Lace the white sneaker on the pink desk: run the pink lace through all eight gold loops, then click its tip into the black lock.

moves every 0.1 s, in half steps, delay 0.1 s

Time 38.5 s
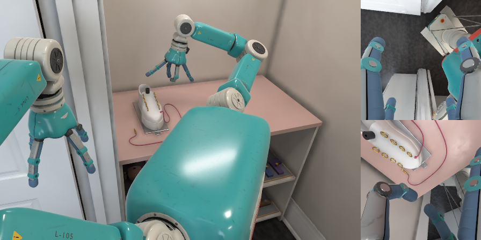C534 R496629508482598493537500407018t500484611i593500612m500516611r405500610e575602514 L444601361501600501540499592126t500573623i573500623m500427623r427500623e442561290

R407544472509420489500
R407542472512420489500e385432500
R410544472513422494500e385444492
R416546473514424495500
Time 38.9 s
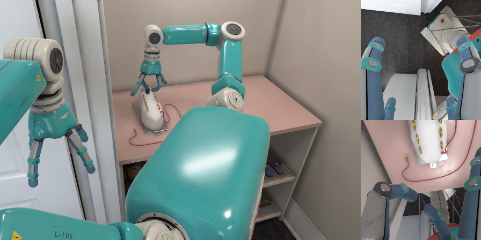C534 R476639502496600493582499443018t500484611i593500612m500516611r405500610e552587516 L444601361501600501540499592126t500573623i573500623m500427623r427500623e442561290

R434556478512434496500
R453566484509448499500
R474570491503464500500
R491570497501476502500
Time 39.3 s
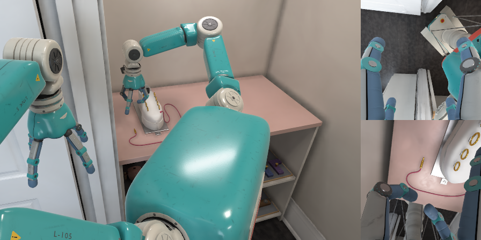C534 R462652498501600500599499484018t500484611i593500612m500516611r405500610e532583515 L444601361501600501540499592126t500573623i573500623m500427623r427500623e442561290

R500568500501484502500e481516504
R502568499501486502500
R503568498500486500500
R502566499498486501500
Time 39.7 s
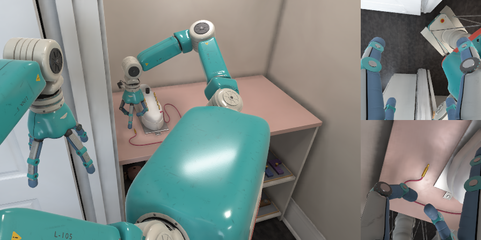C534 R462667498500600500600500497018t500484611i593500612m500516611r405500610e527586516 L444601361501600501540499592126t500573623i573500623m500427623r427500623e442561290

R502560499498488501500
R502548499501490502500
R503528500
R502510499500498500500
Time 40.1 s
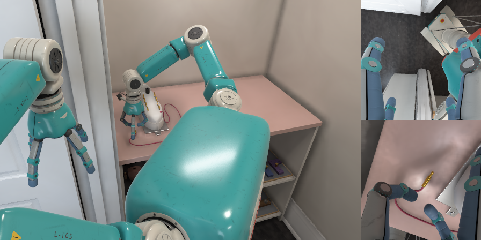C534 R462680498500600500600500506018t500484611i593500612m500516611r405500610e523592517 L444601361501600501540499592126t500573623i573500623m500427623r427500623e442561290

hold
hold
R501510502500502500500
R501522502500506500500
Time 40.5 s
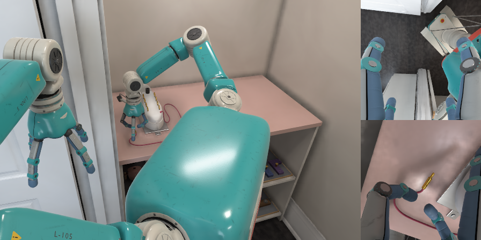C534 R462681498500600500600500506018t500484611i593500612m500516611r405500610e522592517 L444601361501600501540499592126t500573623i573500623m500427623r427500623e442561290

R501532502500508500500
R501534502500506500500e484510499
R503528500500504500500
R502518499
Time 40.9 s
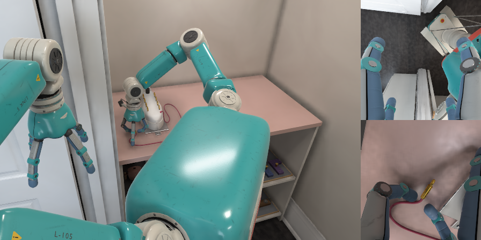C534 R462688499501600500600499501018t500484611i593500612m500516611r405500610e519595517 L444601361501600501540499592126t500573623i573500623m500427623r427500623e442561290

R502508499
hold
Ri502500498
Ri503500498
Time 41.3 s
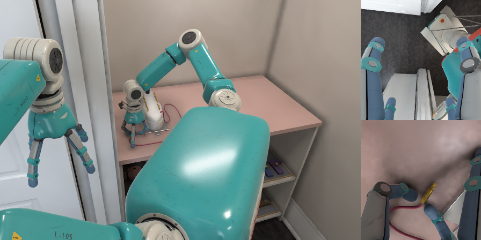C534 R462690499500600500600500501018t500484611i593500611m500516611r405500610e518596517 L444601361501600501540499592126t500573623i573500623m500427623r427500623e442561290

R500498500t500504500i504500496m500496500r498500498
R500498500500498500500t500505500i503500497m500495500
Rt500505500
R500498500500498500500t500505500m500495500
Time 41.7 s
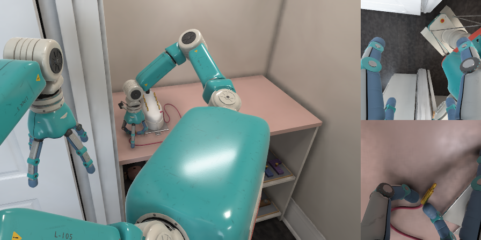C534 R462690499500600500600500502011t500488611i595500609m500513611r406500610e518596517 L444601361501600501540499592126t500573623i573500623m500427623r427500623e442561290

Rt500505500m500495500
Rt500505500m500495500
Rt500499500m500495500
Rt500502499i499500501m500496498r499500499
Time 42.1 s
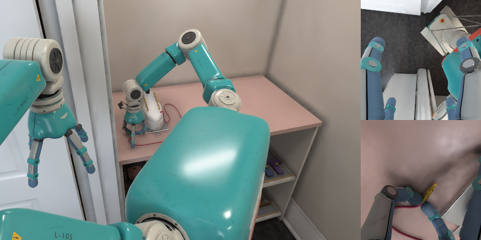C534 R462690499501600500600499502003t500493612i596500609m500509612r406500610e518596517 L444601361501600501540499592126t500573623i573500623m500427623r427500623e442561290

Rt500505497i496500503m500493496r501500501
R500498500i495500504r504500503
R500494500i495500504m500494496r505500504
R502478499498500501500i495500504m500495496
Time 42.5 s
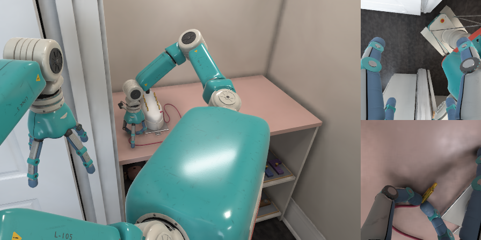C534 R461690499501600500600499502002t500493611i593500611m500508612r408500613e518596517 L444601361501600501540499592126t500573623i573500623m500427623r427500623e442561290

R502456496t500503498i495500504m500496497r504500503
R503430493498500501500i496500503r501500501
R505412494497498500500i496500503
R513404494494492499500r499500499
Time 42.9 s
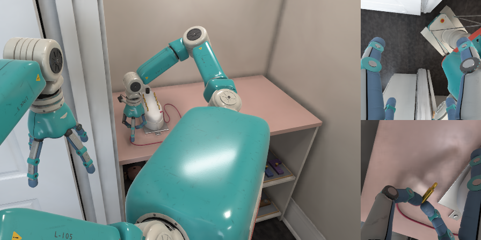C534 R462679498500600499600500502002t500493611i588500615m500509612r412500615e522593517 L444601361501600501540499592126t500573623i573500623m500427623r427500623e442561290

R521402495494484499500i499500501r498500499e547470497
R533404499494470499500e555474498
R547410504494456499500
R562426513497438500500
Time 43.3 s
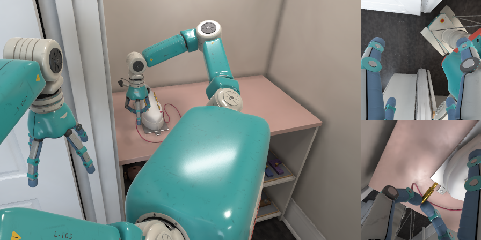C534 R467659497501600494598500519002t500493611i586500616m500509612r411500614e532587517 L444601361501600501540499592126t500573623i573500623m500427623r427500623e442561290

R571446521503426500500
R574468529509420506500i501500499r501500500
R573490535512420511500
R573506539514418517500r502500501
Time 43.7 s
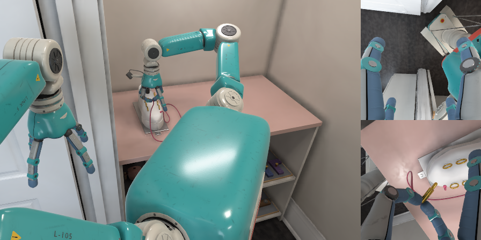C534 R482649502500600499574501567002t500493611i586500616m500509612r411500614e550589518 L444601361501600501540499592126t500573623i573500623m500427623r427500623e442561290

R569516542516418520500i499500500r503500502
R558524545517420525500m500495497
R546530546518422526500i498500501m500494496r503500502e604566467
R530538547523422526500t500504498i498500502r504500502e585560465
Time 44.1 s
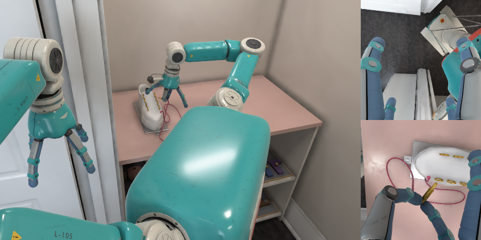C534 R495654512483598506524498597002t500493611i585500616m500509612r413500616e573600515 L444601361501600501540499592126t500573623i573500623m500427623r427500623e442561290

R513548547525424526500i497500502r504500502e565548467
R503554542524436524500r503500502e547536472
R497558534522452524500t500504497i497500502m500493495r502500502e531518478 L500498500
R493550522516472520500i498500501m500494496r502500502e515500487
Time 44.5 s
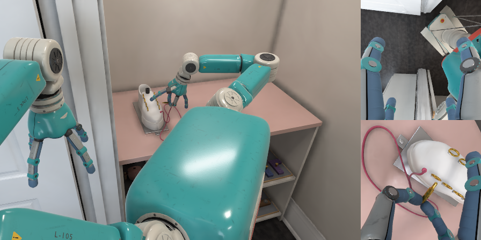C534 R497665521462592508476482595002t500494612i583500618m500509612r417500618e588611508 L444601361501600501540499592126t500573623i573500623m500427623r427500623e442561290

R494538512510488515500t500503498i500500499m500495497r501500500e505486494
R495520503504496509500i502500499r498500499
Ri504500498r497500498
Rr496500498
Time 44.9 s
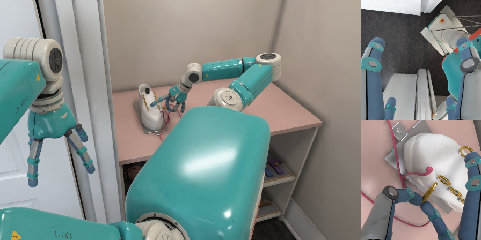C534 R496672523452587510470473591002t500494612i583500618m500509612r417500618e591610506 L444601361501600501540499592126t500573623i573500623m500427623r427500623e442561290

hold
R500498500500502500500
R497500502498514504500e494490502
R493502500497524507500
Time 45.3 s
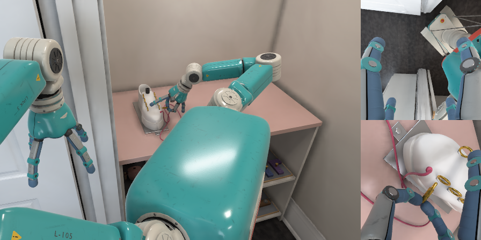C534 R496672524452587511471473592002t500494612i585500617m500509612r414500617e591610506 L444601361501600501540499592126t500573623i573500623m500427623r427500623e442561290

R488498496496522505500i501500499r499500499
R485494493498512504500
R484492491
R483490490
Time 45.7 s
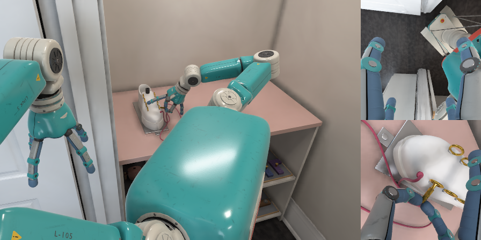C534 R493672523451586516484474595002t500494612i586500616m500509612r414500616e589608507 L444601361501600501540499592126t500573623i573500623m500427623r427500623e442561290

R483490490
R483490490
R483490490
R486490490
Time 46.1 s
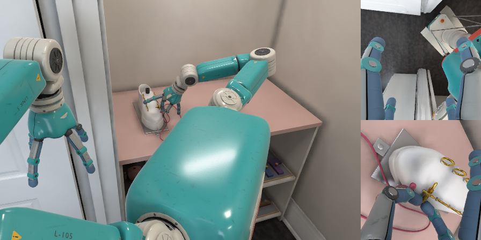C534 R489670521451585516484474595002t500494612i586500616m500509612r413500616e586607509 L444601361501600501540499592126t500573623i573500623m500427623r427500623e442561290

R490492492500500500500
hold
R496498498r501500501
Rt500503498i499500501m500494496r502500501
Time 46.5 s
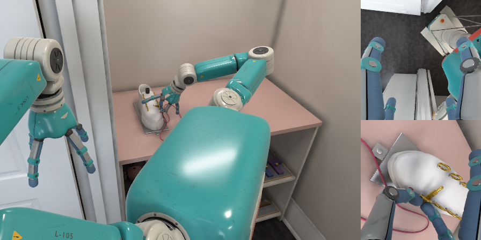C534 R488670520451586516484474595001t500494611i586500616m500509612r413500616e584606510 L444601361501600501540499592126t500573623i573500623m500427623r427500623e442561290

Ri498500502m500493496r503500502
Rt500501498i500500501m500495496r501500500
Rt500496499i505500496m500501498r494500496
Rt500492500i507500495m500505499r490500493
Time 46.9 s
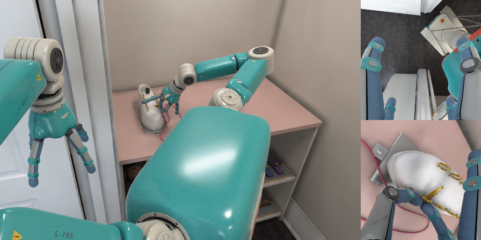C534 R488670520451586516484474595001t500494611i586500617m500509611r415500617e584606510 L444601361501600501540499592126t500573623i573500623m500427623r427500623e442561290

Rt500491501m500506500r491500493
Rt500491502i506500495m500506501r493500495
Rt500491503i503500497m500503501
Ri503500497
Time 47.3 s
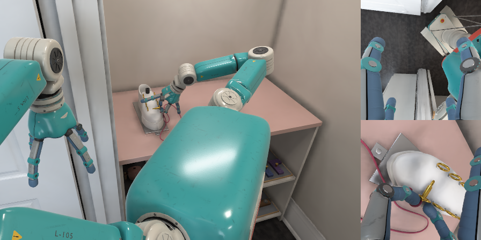C534 R488669520451586516485473595013t500488609i592500612m500514611r405500610e584606510 L444601361501600501540499592126t500573623i573500623m500427623r427500623e442561290

Rt500493504i506500495
R498490494500500497500t500494504i505500495
R501478494501500492500t500495504
R500474493505500482500i503500497
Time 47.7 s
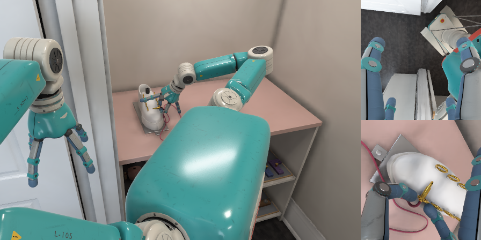C534 R487668520452586516484474595019t500482612i594500611m500515611r404500609e583606510 L444601361501600501540499592126t500573623i573500623m500427623r427500623e442561290

R494476492507498471500t500502500i502500498
R485484493510496459500t500504498i502500498
R481494497513496449500t500505498
R483508500510498459500i502500498
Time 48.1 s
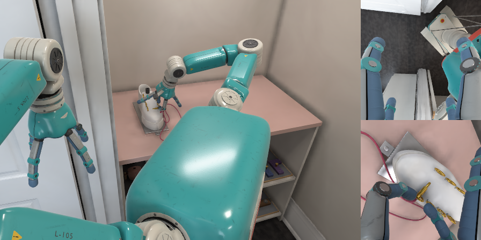C534 R486664518474594521476473593018t500483612i592500612m500515611r404500609e573601515 L444601361501600501540499592126t500573623i573500623m500427623r427500623e442561290

R491518504507498475500i502500498
R499524506504500488500i502500498
R500522507503500493500i502500498
R498514504502500496500
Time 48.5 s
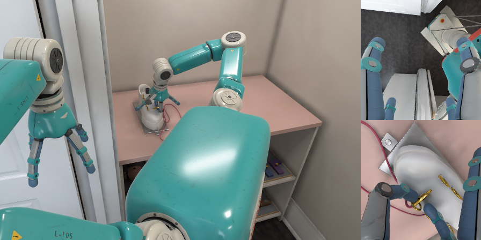C534 R484669519491596525470474592016t500485611i591500613m500515611r404500609e558596519 L444601361501600501540499592126t500573623i573500623m500427623r427500623e442561290

R501504502
Ri504500497
Rt500499501
Rt500501501i506500495m500497500
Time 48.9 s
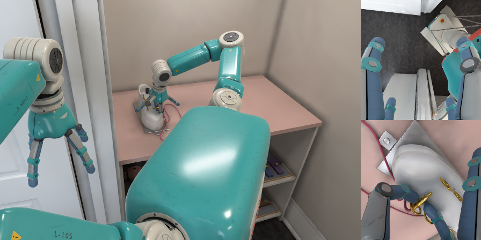C534 R484670520492596526470473592015t500486611i591500613m500515611r404500609e556596519 L444601361501600501540499592126t500573623i573500623m500427623r427500623e442561290

Rt500504501m500495500
Rm500495500
Rt500504501m500495500
Rt500504500m500494499
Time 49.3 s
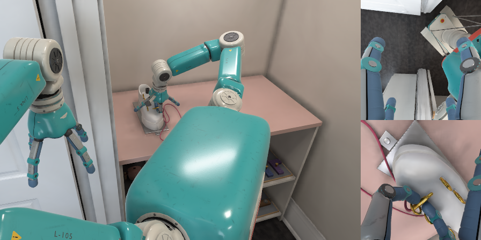C534 R484670520492596525470473592007t500490611i596500609m500511612r404500609e556596519 L444601361501600501540499592126t500573623i573500623m500427623r427500623e442561290

Rt500505500
R500500500t500501499m500497498
Rt500502497i498500502m500494495r505500504
Ri495500504
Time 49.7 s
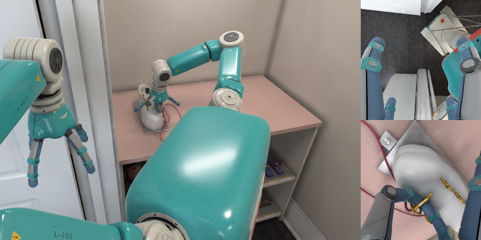C534 R484670520492596526470473592004t500492611i596500609m500509612r404500609e556596519 L444601361501600501540499592126t500573623i573500623m500427623r427500623e442561290

R496494498497498507500t500504498i493500505m500493496r505500504
R491488494495494518500i494500505m500494497r505500504
R486488490493492525500i495500504r505500504
R480492489492494523500i494500504r506500504
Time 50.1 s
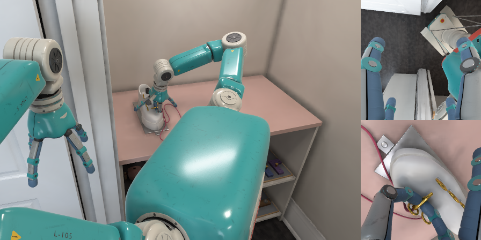C534 R483669519483596523470473591003t500492611i590500614m500508611r410500614e558597519 L444601361501600501540499592126t500573623i573500623m500427623r427500623e442561290

R477496492494496516500i497500502r506500504
R479498490497496509500r506500504
R480498492499498506500i498500501r506500503
R484496494
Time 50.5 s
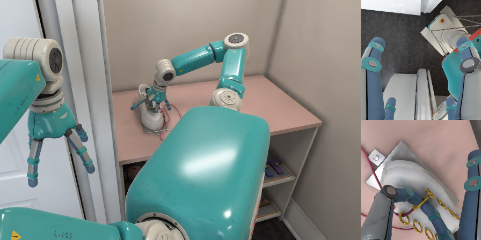C534 R478669517473594519469473591003t500492611i586500617m500509612r417500618e561597518 L444601361501600501540499592126t500573623i573500623m500427623r427500623e442561290

R489500498
R496504501i497500502r501500501
hold
Rt500502498i498500501m500495497
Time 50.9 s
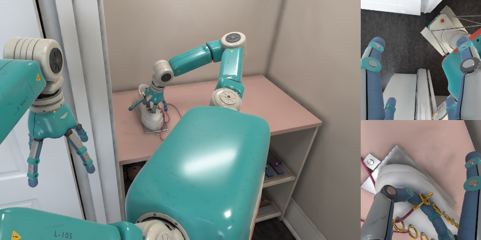C534 R476669517472594519470473591003t500492611i583500619m500509612r420500620e558597519 L444601361501600501540499592126t500573623i573500623m500427623r427500623e442561290

Ri501500499m500496498r498500499
R502498499i502500498r496500497
Rt500502499i503500498m500497498
Rt500501500i501500500m500498499r499500500
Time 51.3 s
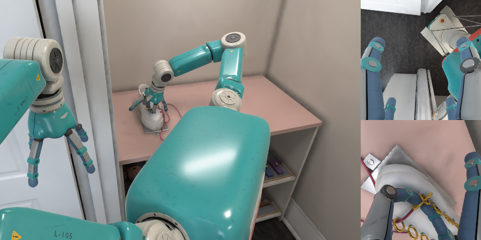C534 R476669517472594519470473591003t500492611i582500618m500509612r418500619e558597519 L444601361501600501540499592126t500573623i573500623m500427623r427500623e442561290

Rt500499500i498500501m500500499r502500502
Rt500498500m500502500
Rt500497500m500503500r503500502
Rt500496500m500504500
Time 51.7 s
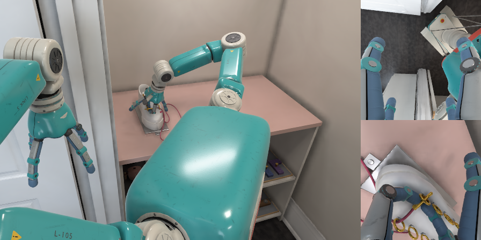C534 R476669517472594519470473591006t500490611i581500619m500510612r419500620e558597519 L444601361501600501540499592126t500573623i573500623m500427623r427500623e442561290

hold
hold
hold
R502488496500502497500
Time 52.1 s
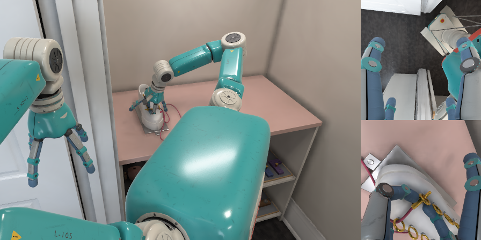C534 R476669517472594519470473591013t500487611i581500619m500513612r420500620e558597519 L444601361501600501540499592126t500573623i573500623m500427623r427500623e442561290

R503474493503502491500
R497470492507506478500i506500497r494500496
R492476491510510466500i511500493r490500493
R487486492516514453500i512500492e387462496
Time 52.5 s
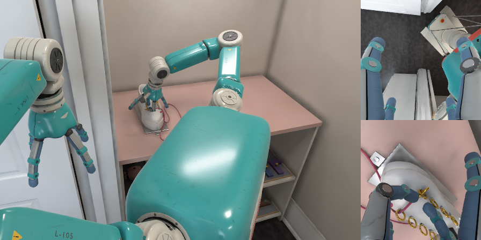C534 R476665515484596523470473592013t500487611i584500618m500514612r418500619e554595519 L444601361501600501540499592126t500573623i573500623m500427623r427500623e442561291

R483494493518516446500i509500493m500500499r491500494
R483504497519514450500i506500495r492500494
R488516501514510461500r494500495
R495524506509508474500i502500498
